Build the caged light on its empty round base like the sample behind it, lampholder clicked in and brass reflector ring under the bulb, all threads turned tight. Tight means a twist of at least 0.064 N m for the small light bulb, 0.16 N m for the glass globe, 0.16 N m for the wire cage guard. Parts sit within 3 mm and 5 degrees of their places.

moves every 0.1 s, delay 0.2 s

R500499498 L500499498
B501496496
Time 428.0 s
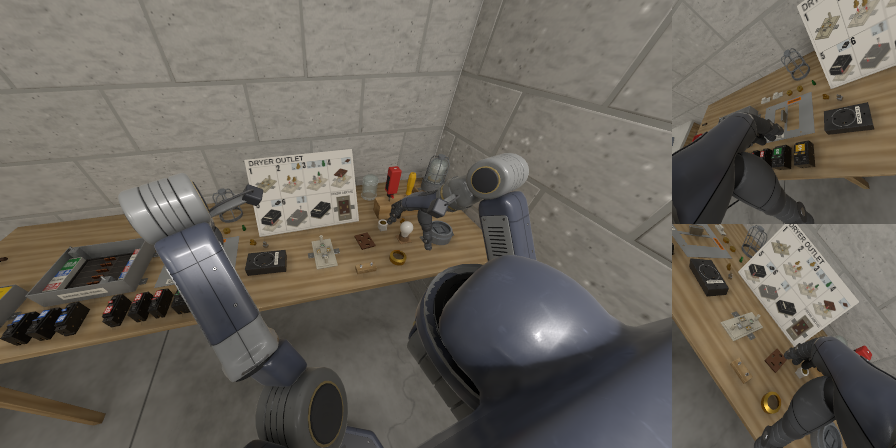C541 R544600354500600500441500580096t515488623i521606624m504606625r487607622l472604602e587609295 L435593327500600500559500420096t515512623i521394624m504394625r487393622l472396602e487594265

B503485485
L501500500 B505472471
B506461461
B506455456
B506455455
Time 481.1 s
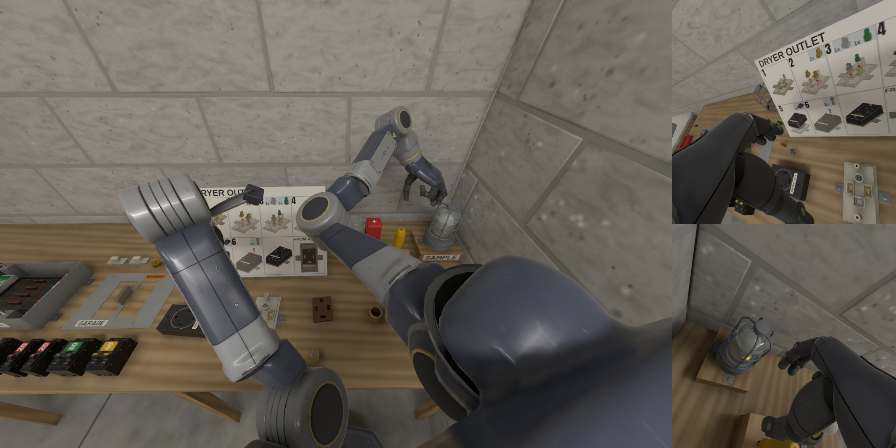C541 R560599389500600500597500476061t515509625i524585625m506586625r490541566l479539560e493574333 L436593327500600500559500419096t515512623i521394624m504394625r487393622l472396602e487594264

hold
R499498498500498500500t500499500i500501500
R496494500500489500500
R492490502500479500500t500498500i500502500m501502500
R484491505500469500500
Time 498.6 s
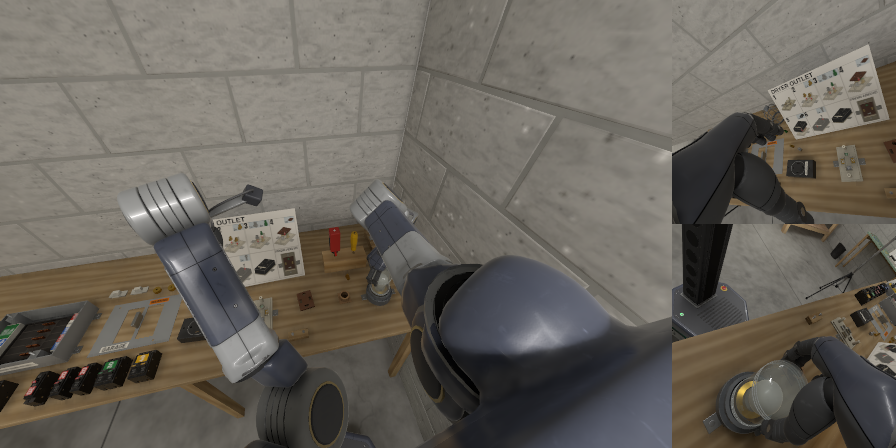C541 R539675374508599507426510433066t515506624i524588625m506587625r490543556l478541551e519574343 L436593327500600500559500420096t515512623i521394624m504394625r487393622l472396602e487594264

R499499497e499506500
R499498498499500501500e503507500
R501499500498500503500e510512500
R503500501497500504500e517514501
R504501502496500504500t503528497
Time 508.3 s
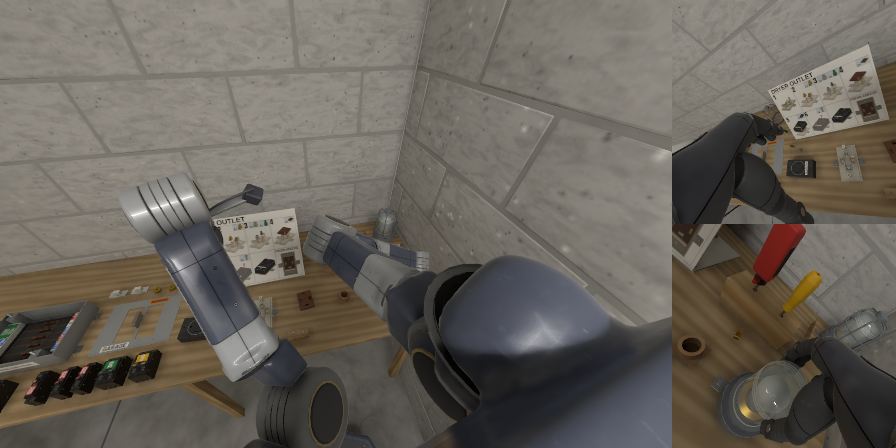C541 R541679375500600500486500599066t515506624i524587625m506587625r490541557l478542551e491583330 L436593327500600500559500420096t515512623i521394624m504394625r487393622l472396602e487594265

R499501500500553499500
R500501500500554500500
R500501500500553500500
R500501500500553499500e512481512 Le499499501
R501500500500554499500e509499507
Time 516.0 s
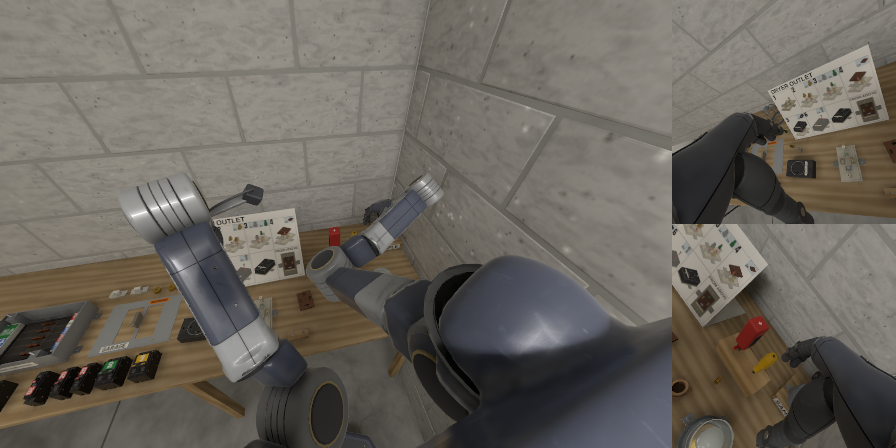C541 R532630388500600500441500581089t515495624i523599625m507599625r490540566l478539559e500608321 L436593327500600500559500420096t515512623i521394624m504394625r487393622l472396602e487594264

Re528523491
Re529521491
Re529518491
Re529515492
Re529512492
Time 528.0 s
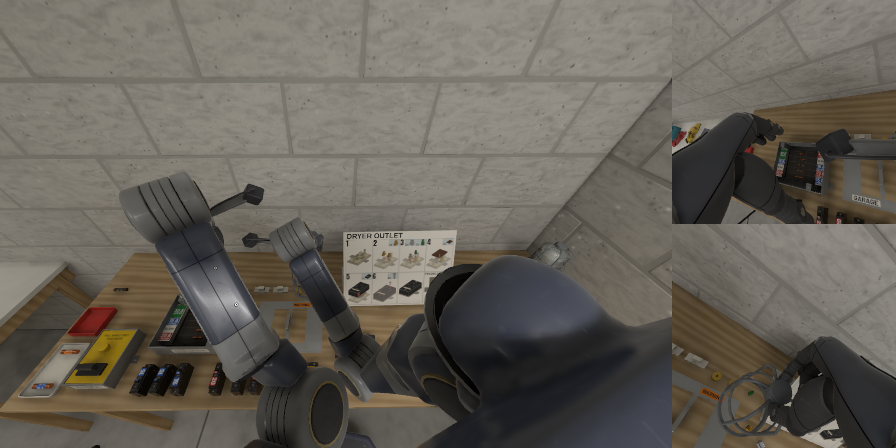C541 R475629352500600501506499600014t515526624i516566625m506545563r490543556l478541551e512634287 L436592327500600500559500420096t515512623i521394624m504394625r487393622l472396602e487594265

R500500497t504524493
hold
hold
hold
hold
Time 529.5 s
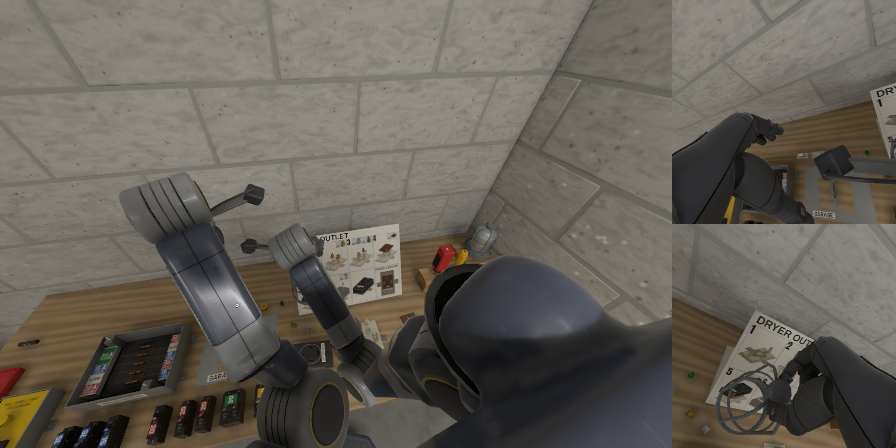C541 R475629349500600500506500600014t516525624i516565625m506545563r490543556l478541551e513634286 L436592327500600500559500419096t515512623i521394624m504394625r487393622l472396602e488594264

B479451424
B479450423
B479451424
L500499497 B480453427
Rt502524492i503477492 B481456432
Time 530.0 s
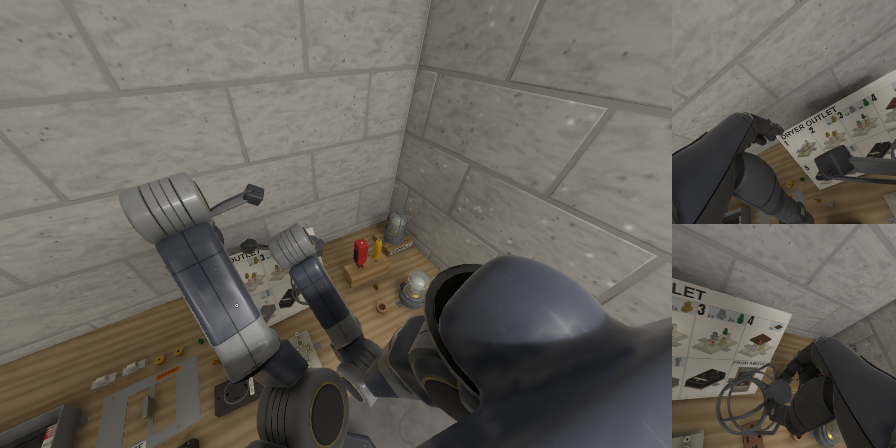C541 R475629349500600500506500600014t516525624i516565625m506545563r490543556l478541551e513634285 L436592327500600499559500420096t515512623i521394624m504394625r487393622l472396602e487594263

B483459438
B486464445
B488469453
B490476463
B493482473
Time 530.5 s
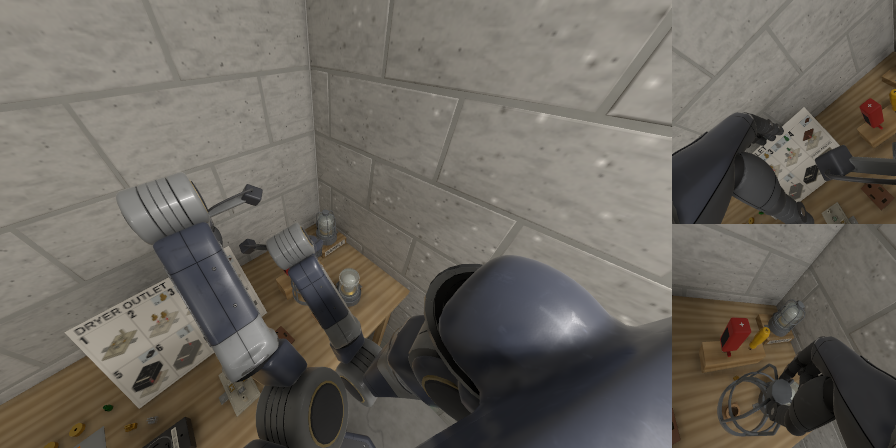C541 R474629349500600500506500600014t516526624i515566625m506544563r490543556l478541551e511634285 L435592327500600500559500420096t515512623i521394624m504394625r487393622l472396602e486594264

B497489484
hold
Rt501524492m500501500
hold
hold
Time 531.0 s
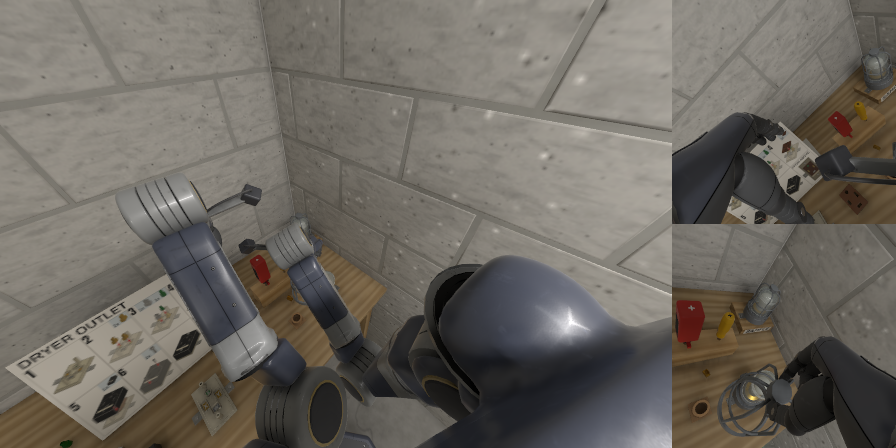C541 R474629349500600500506500600014t516526624i515566625m506545563r490543556l478541551e512634286 L435593327500600500559500420096t515512623i521394624m504394625r487393622l472396602e486594264

hold
R504498499500498500500 L504499499
R503492501500489500500
R503487505500477500500
R506488511500467500500
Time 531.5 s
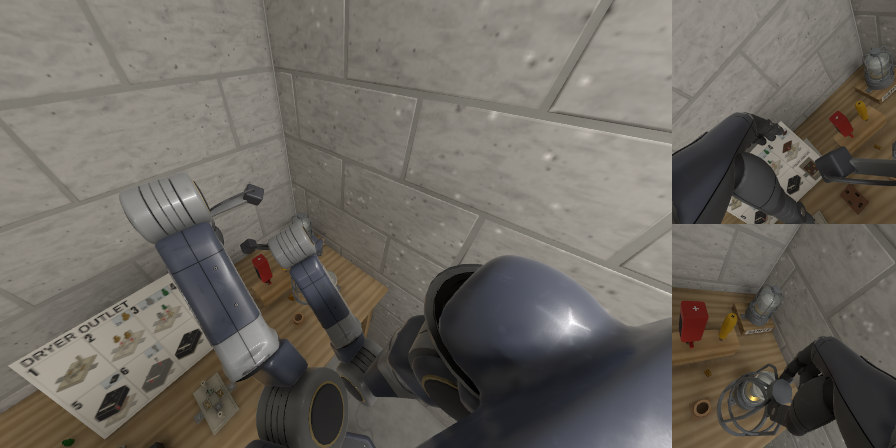C541 R475628350500600500498500600014t516526624i515566625m506545563r490543556l478541551e512634287 L436592327500600500559500420096t515512623i521394624m504394625r487393622l472396602e487594264

R511491517500461500500
R514495520500458501500
R515500521500458501500
R515504520501458500500
R514507519501457500500
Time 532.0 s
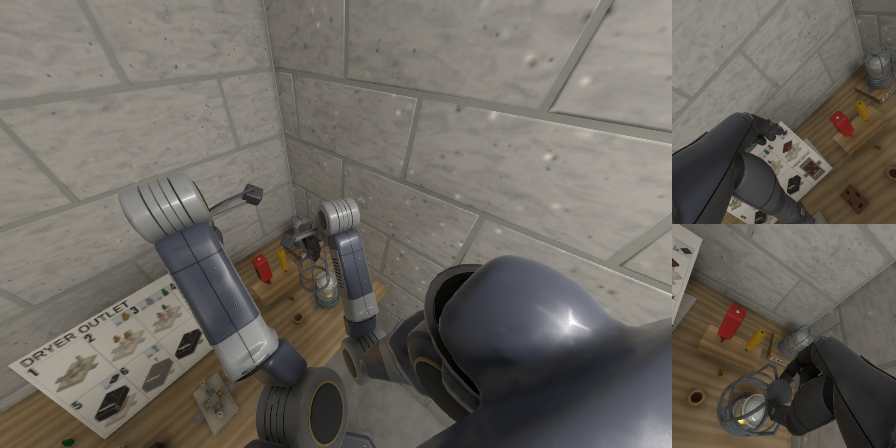C541 R482625360500600499432501574014t516526624i515566625m506545563r490543556l478541551e515631296 L436593327500600500559500420096t515512623i521394624m504394625r487393622l472396602e487594264

R512510517500457501500
R510514515500458501500
R508519511501458500500t500524492
R505523506501457500500
R502525502501457500500e522487523
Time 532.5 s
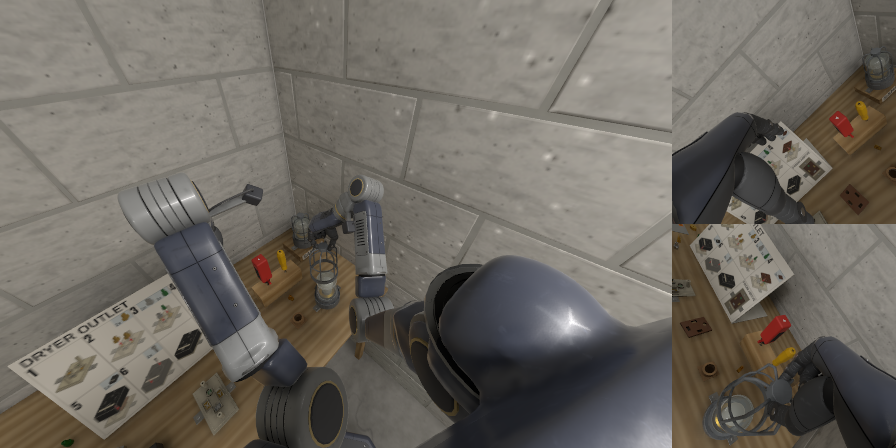C541 R488634370500600500400500492014t515526624i515566625m506545563r490543556l478541551e519624312 L436593327500600500559500420096t515512623i521394624m504394625r487393622l472396602e487594264

R500525499501458500500e530485524
R501526498500459500500e525481525
R500526498500458500500e516476525
R500526498500458500500e505473525
R500526498500459501500t504523492e494473522
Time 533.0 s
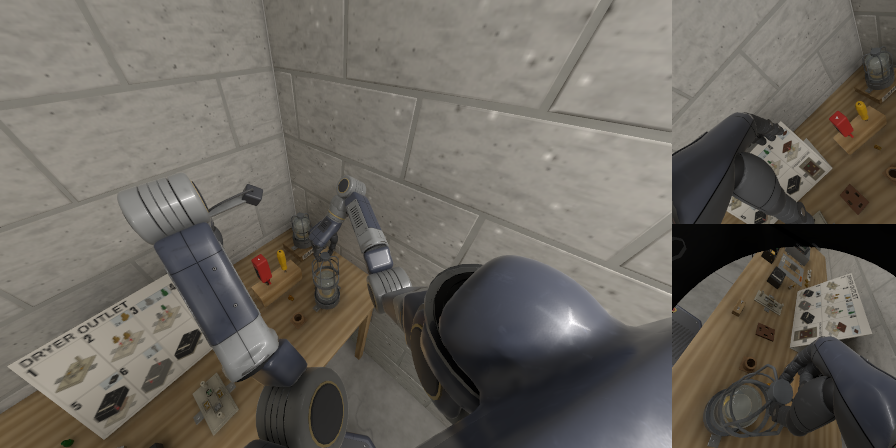C541 R488647370500600500431500427014t513526624i515566625m506545563r490543556l478541551e530615325 L436593327500600500559500420096t515512623i521394624m504394625r487393622l472396602e487594264

R499526498500459501500e484475518
R499524498501461500500
R500517498501470500500
R501510498500480501500
R501504498500490501500
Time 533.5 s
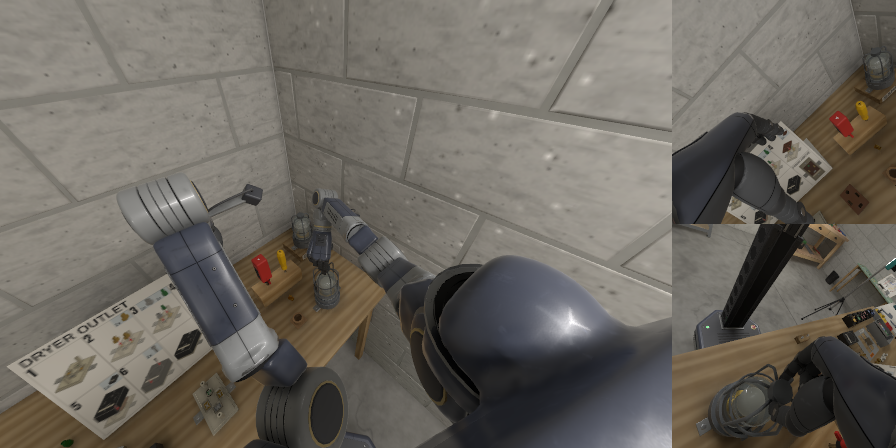C541 R489661371500600500500500400014t514526624i515566625m506545563r490543556l478541551e523603333 L436592327500600500559500420096t515512623i521394624m504394625r487393622l472396602e487594264

hold
L500499498
hold
hold
hold
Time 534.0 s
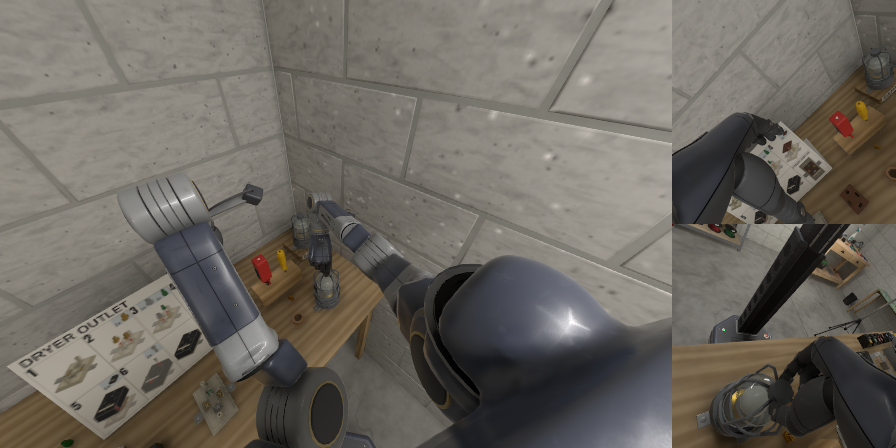C541 R489662371500600500505500400014t514526624i515566625m506545563r490543556l478541551e521602333 L436592327500600500559500420096t515512623i521394624m504394625r487393622l472396602e487594264

R499498497
R499499496
R499499497
hold
hold
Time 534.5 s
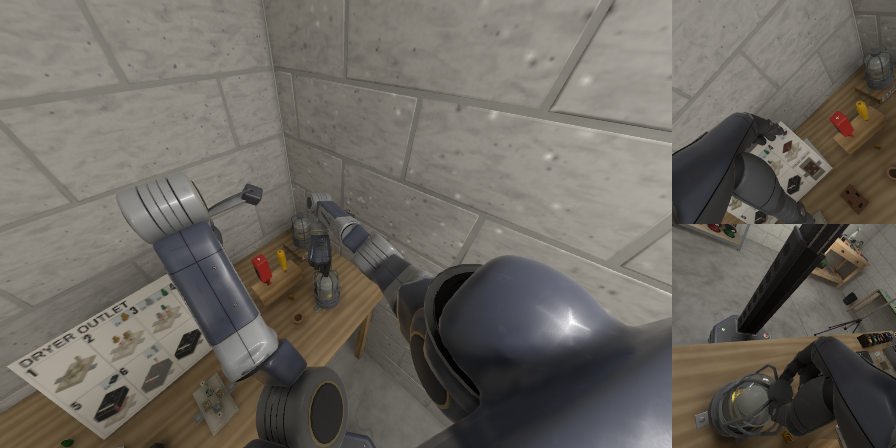C541 R488662370500600500505500400014t514526624i515566625m506545563r490543556l478541551e521602333 L436592327500600500559500420096t515512623i521394624m504394625r487393622l472396602e487594264

hold
R501501497
R501503496
R501504496
R501504497
R501505498
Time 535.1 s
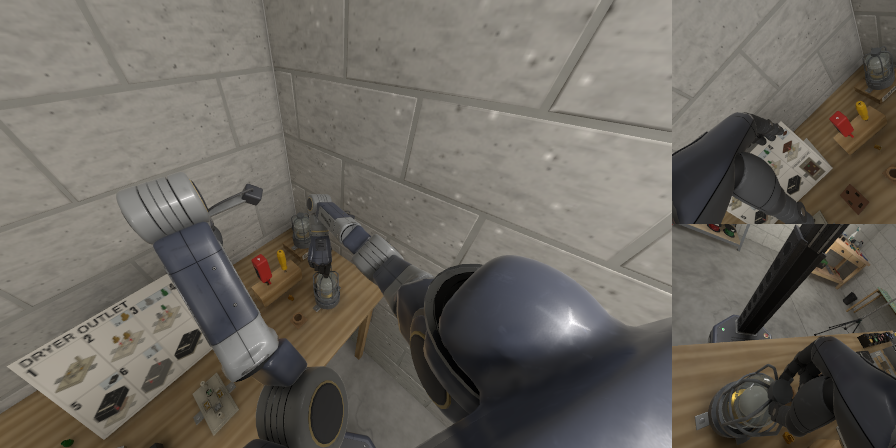C541 R489664370500600500505500400014t514526624i515566625m506545563r490543556l478541551e522603333 L436592327500600500559500420096t515512623i521394624m504394625r487393622l472396602e487594264

R500505498
R500504498
R500503498
R500502497
hold
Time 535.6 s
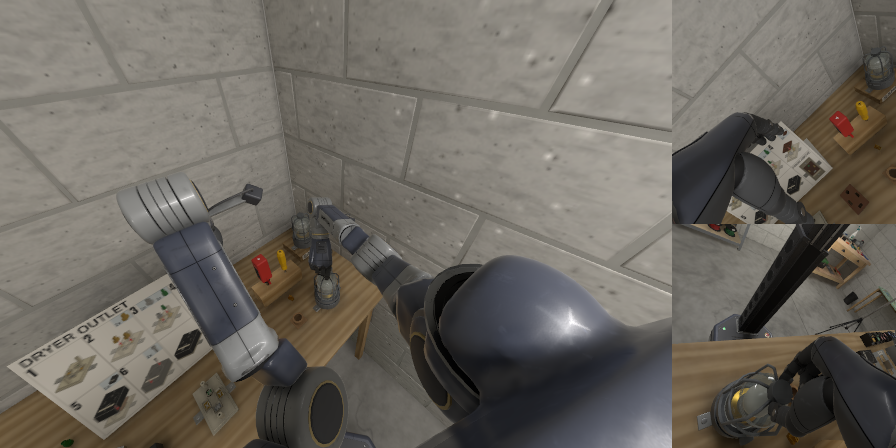C541 R489667370500600499505500400014t515526624i515566625m506545563r490543556l478541551e520603333 L436592327500600500559500420096t515512623i521394624m504394625r487393622l472396602e487594264

hold
hold
R499501497500508500500
R499501497500519500500
R499502497500533500500
R499502496500545500500
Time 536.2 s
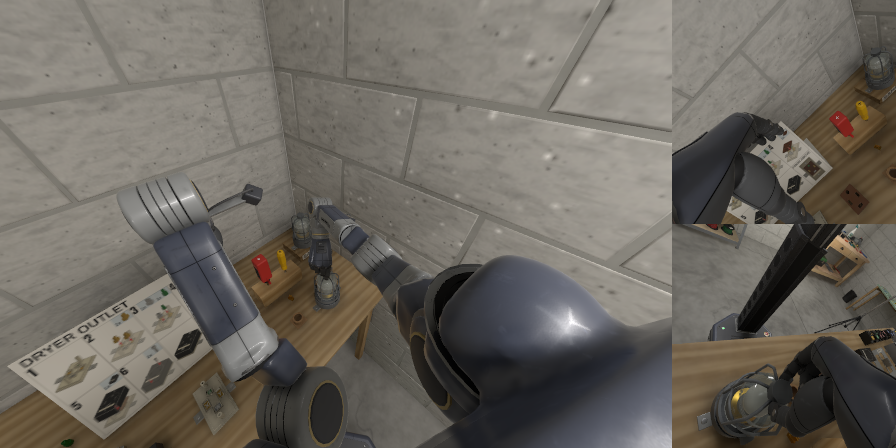C541 R489667370500600500496500400015t515526624i515565625m506545563r490543556l478541551e523604332 L436592327500600500559500420096t515512623i521394624m504394625r487393622l472396602e487594264

R498502497500551500500t504525492i504478492
R498502497500552500500
R498502497500552500500
R498502497500552500500
R498502497500551500500
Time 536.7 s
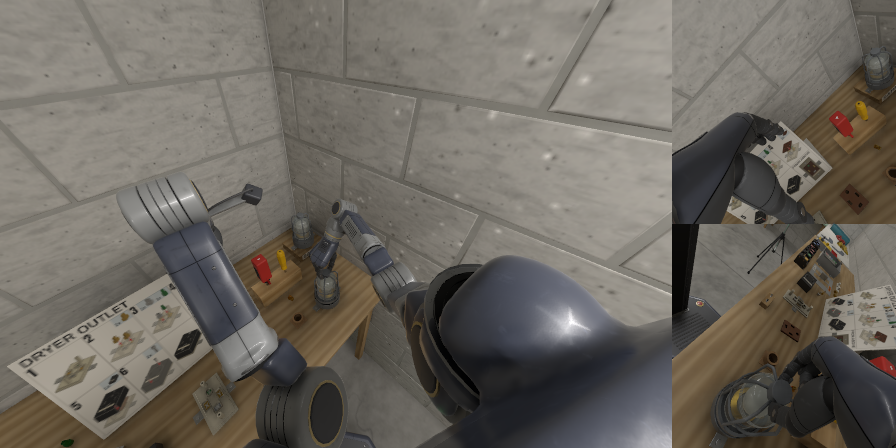C541 R488667370500600500421500438015t514525624i516565625m506545563r490543556l478541551e534622317 L435592327500600500559500420096t515512623i521394624m504394625r487393622l472396602e487594264

R498502497500551500500
R498502498500552500500
R498502498500552501500
R498502498500552501500
R498502498499551500500
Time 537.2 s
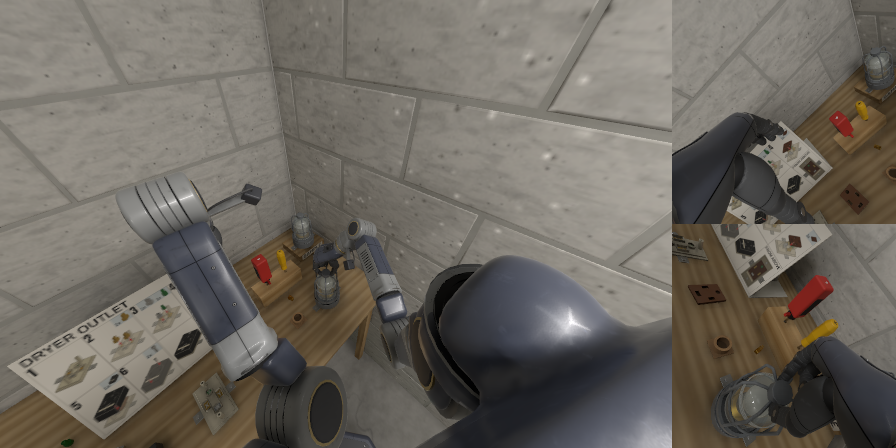C541 R488667371500600500405500531015t513525624i516565625m506545563r490543556l478541551e534635292 L435592327500600500559500420096t515512623i521394624m504394625r487393622l472396602e486594265

R498502498500550500500
R499501498500550500500t508526492e492502481
R499501498500550500500e486501490
R499502498500551500500
R499502498500552500500
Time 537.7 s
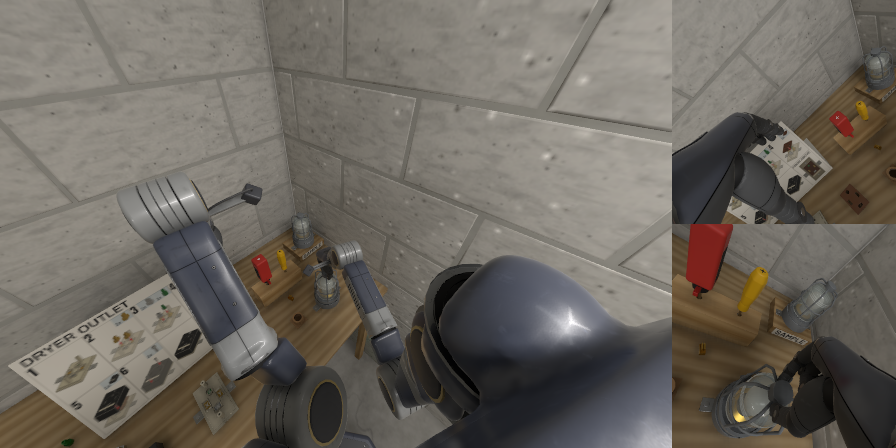C541 R488667371500600499471501596015t513526624i516565625m506545563r490543556l478541551e530638280 L435592327500600500559500420096t515512623i521394624m504394625r487393622l472396602e487594265

R499501499500552499500
R499501499500552499500
R499501499500552500500
R499501499500552500500
R500501499500552499500
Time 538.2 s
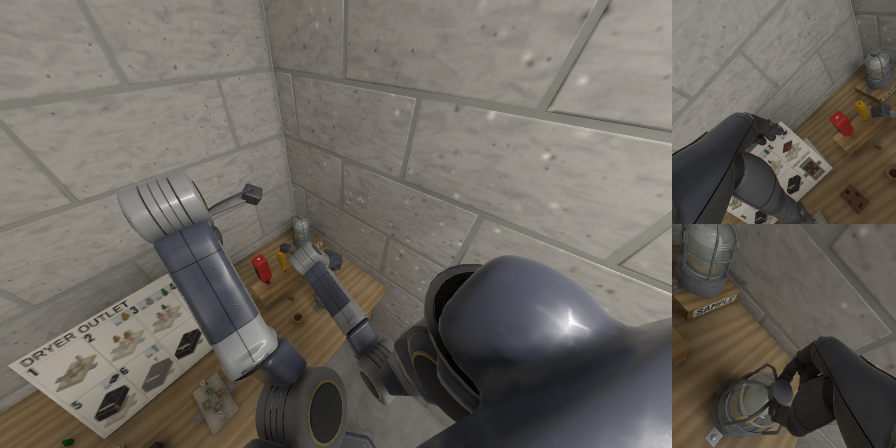C541 R488667371499600500563501578014t514526624i516566625m506545563r490543556l478541551e518634292 L435592328500600500559500420096t515512623i521394624m504394625r487393622l472396602e487594265

R500501498500551499500
R500501498500550500500
R500501498500543500500t507525492i502479493
R500501498500533500500t506520494i502482495
R500500498500519500500t502507498i501493498
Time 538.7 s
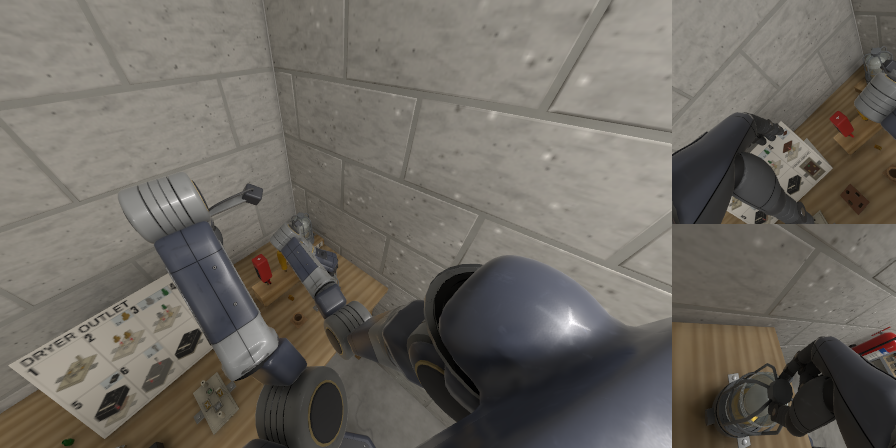C541 R489668371500600500600500494014t515526624i516566625m506545563r490543556l478541551e502621307 L436592327500600500559500420096t515512623i521394624m504394625r487393622l472396602e487594265

Rt498499500i501500500
R501499499t498497500i501501500
R500498499t499497500i501502500
R499494498t499496500i501503500e493496499
R498490497500499500500t500494500i500506500m500499505r500499502l501498502e490496496
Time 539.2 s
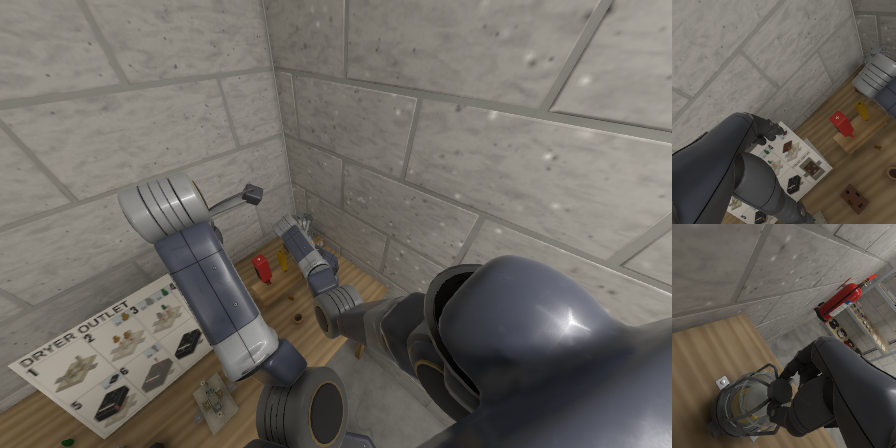C541 R489667371500600500596500471018t515524624i516569625m506545563r490543556l478541551e500618310 L436592327500600500559500420096t515512623i521394624m504394625r487393622l472396602e487594264

R498492497500489500500t500496500m500499506r500498506l501498505e497504491
R500496498500477500500i499504500m500500506r500498504l501498505
R501499498500464500500t500499501m500500506r500498506l500499503
R501500498500454500500m500499505r500499505l500500502
R500500498500449500500m500499504l500500502
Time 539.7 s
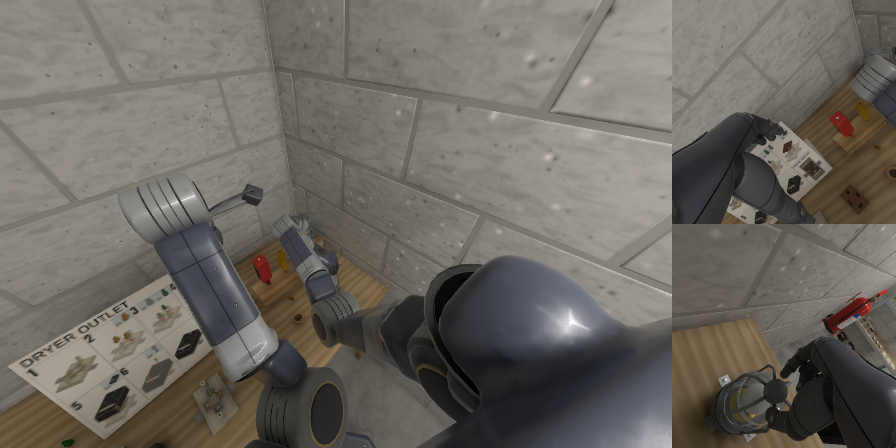C541 R489665370500600500600500504026t515519624i515575625m506545570r490541561l479539556e502623302 L436593327500600500559500420096t515512623i521394624m504394625r487393622l472396602e488594264

R499499498500448500500
R500499498500448500500r500500501l500500502
R500499498500448500500r500500501
R499499499501448500500
R499500499501448500500
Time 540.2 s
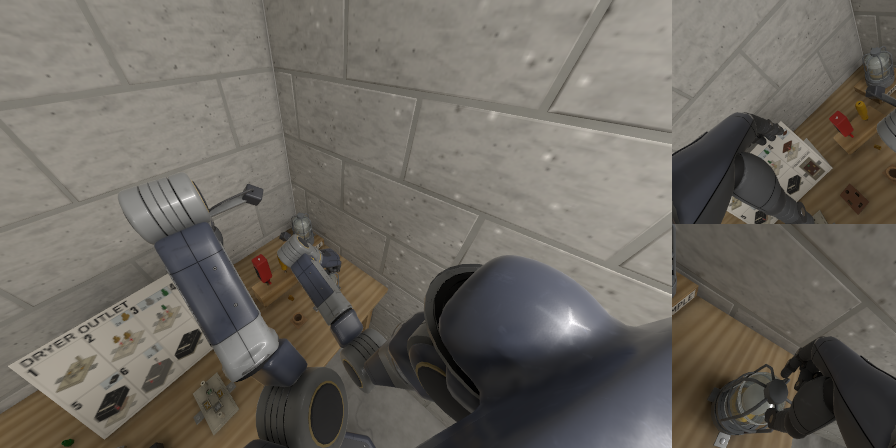C541 R489665370500600499559501581026t515518625i515575625m506544574r490540565l478539558e520636286 L436593327500600500559500420096t515512623i521394624m504394625r487393622l472396602e487594264

R500500498500449500500
R501499499500451500500e514502494
R500499500500451501500e513500506
R500500499500451501500
R501500499500450500500
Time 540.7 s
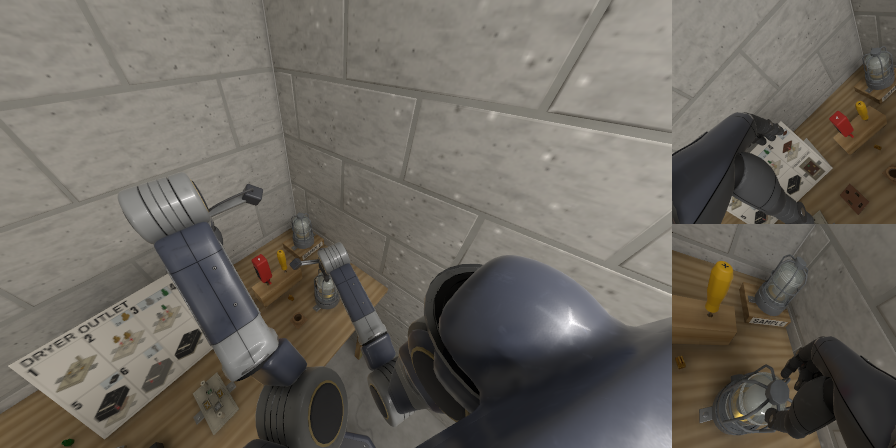C541 R488665370501600500467501594026t515518625i515575625m506544574r490540566l478539559e530638280 L436593327500600500559500420096t515512623i521394624m504394625r487393622l472396602e487594265

R501499499500448500500e504493535
R500499499500448500500
R501499499500448500500
R500499499499447500500
R500499499499448500500
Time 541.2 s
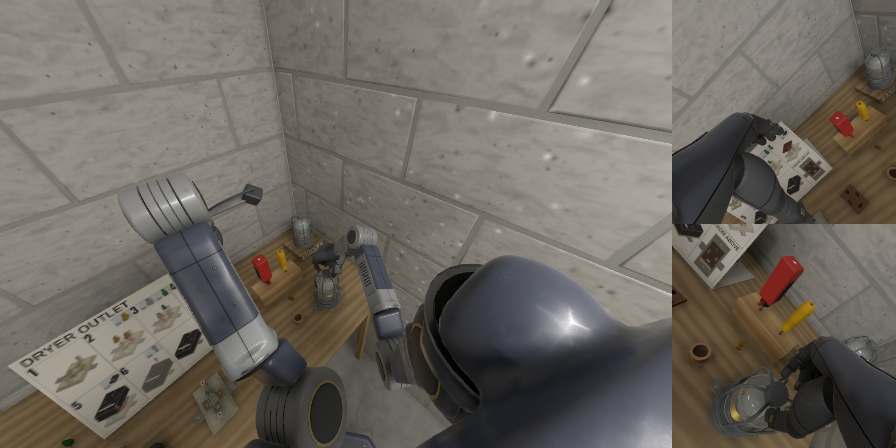C541 R488665370501600500403500525026t515518625i515575625m506544574r490540566l478539559e532633298 L435593327500600500559500420096t515512623i521394624m504394625r487393622l472396602e487594264

R500499499500448500500
R500498498500448500500
R500498498500448500500
R500499498500449500500
R500499498500449500500
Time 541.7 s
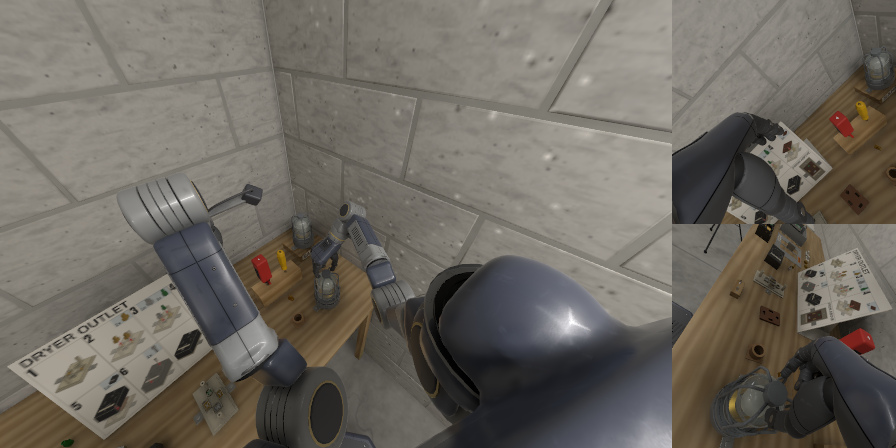C541 R488665370500600500435500424026t515518625i515575625m506544574r490540566l478539559e529617322 L435593327500600500559500420096t515512623i521394624m504394625r487393622l472396602e487594264

R500499498500449500500
R500499498500455500500
R500498498500465501500
R501498498500479501500
hold
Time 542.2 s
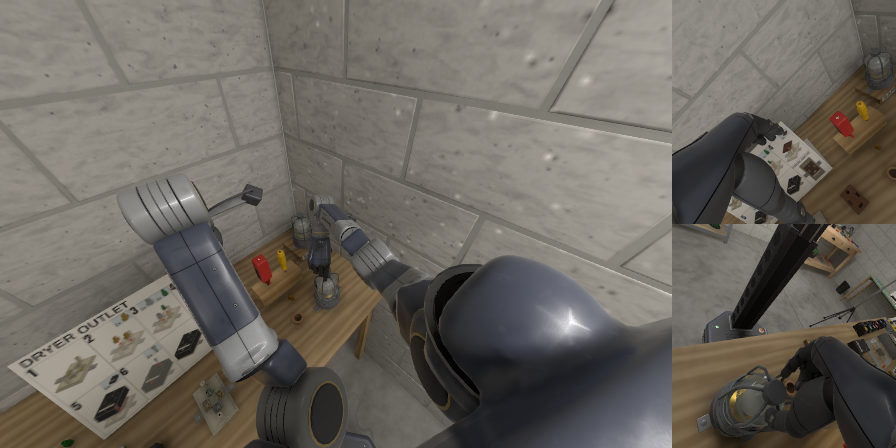C541 R488665370500600500510500401026t515518625i515575625m506544574r490540566l478539559e518603332 L436593327500600500559500420096t515512623i521394624m504394625r487393622l472396602e487594264

hold
hold
R499504498t500501500i500499500
R499507497t500505500i500496500
R500505497t500506500i500495500
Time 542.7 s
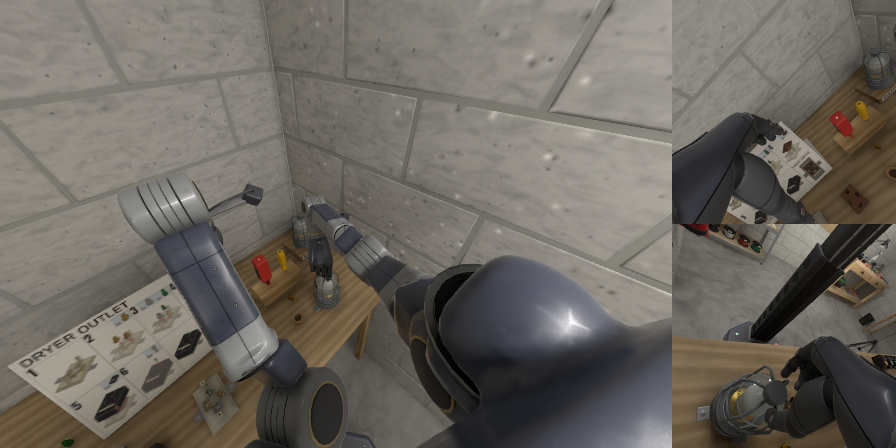C541 R489665370500600500522500402026t515518625i515575625m506544574r490540566l478539559e516602332 L436592327500600500559500420096t515512623i521394624m504394625r487393622l472396602e487594264

Rt500506500i500495500
R500500498t500505500i500495500
Rt500505500i500495500
Rt500500499i500495500
R500499498500501500500t500506499i500495499
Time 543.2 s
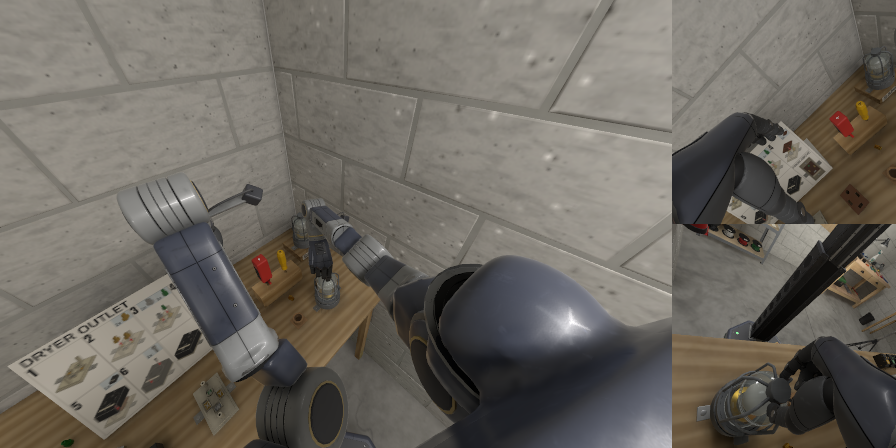C541 R488668370500600500522500402016t515525625i515569626m506544574r490540566l478539559e516602332 L436593327500600500559500420096t515512623i521394624m504394625r487393622l472396602e487594264

R500500498500508500500t501516496i502486496m500500498r500500498l501500498
R500501498501518500500t502525492i503477492m500500497r500500497
R500501498501533500500t503526491i503475491m500500497l501501497
R500501498500543500500t504526491i504475491m500500497r500500497
R500500497499537500500m500500497r500500497l501501498
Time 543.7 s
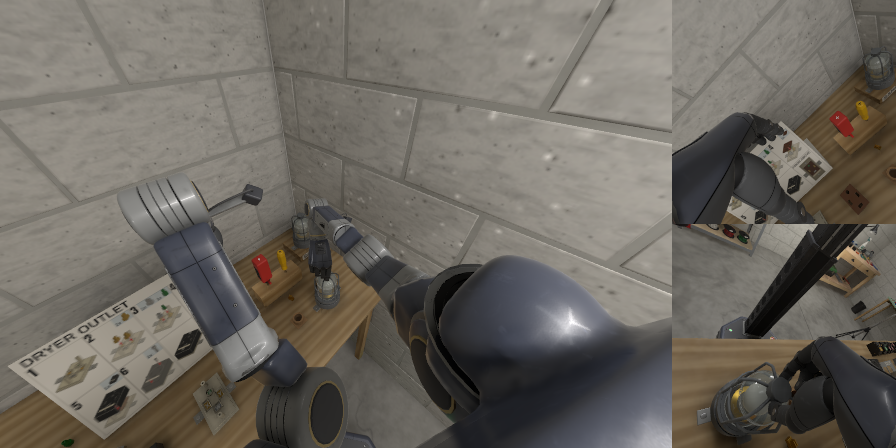C541 R489668371500600500502501400013t514527624i515567625m507544572r490540564l479539557e520605331 L436593327500600500559500420096t515512623i521394624m504394625r487393622l472396602e487594264

R500500497500525500500m500500497r500500497l500500498
R500500497500519500500i502475491m500500497r500500497l500500498
R500500497500517500500
R500500497500517500500t507526491m500500497r500501497l500501498
R500500497500517500500
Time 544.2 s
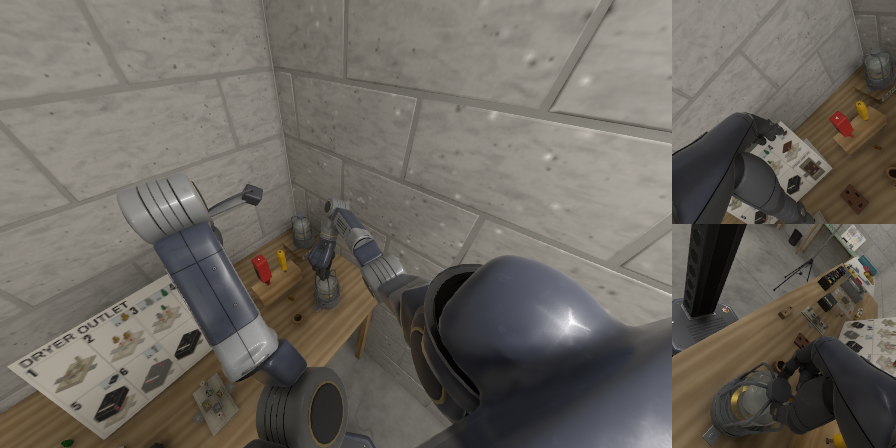C541 R488668370500600500449500414013t513527624i517567625m507544567r490540560l479540554e527614325 L435593327500600500559500420096t515512623i521394624m504394625r487393622l472396602e487594264

R500500497500517500500m500500497l500501498
R500500497500517500500i504476492m500501498r499501498e509511489
R500500497500517500500
R500500497500518500500
R500500497500518500500
